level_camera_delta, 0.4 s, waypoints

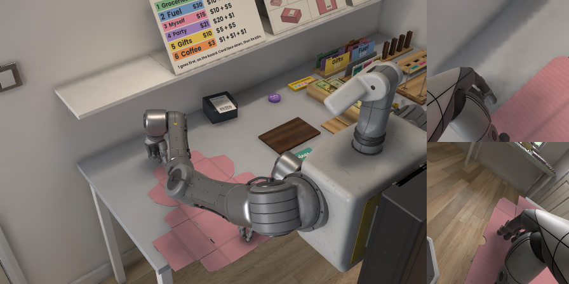R 124 1172 983, 3 100 -1, -87 2 -50, 104, tips 9 -10 133, 25 112 135, 6 113 135, -11 113 131. L -223 1172 1307, 17 94 -31, 44 -35 -83, 34, tips 14 -16 125, 16 -85 126, 7 -47 80, -11 -43 71. Base. Camera 1198, -2 63 77, 100 3 0

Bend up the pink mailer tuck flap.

R502520499500500500500t501500500i500500500m500499500r500500500 L501508500497500499501t500500500m500500500r500500500 B500500500
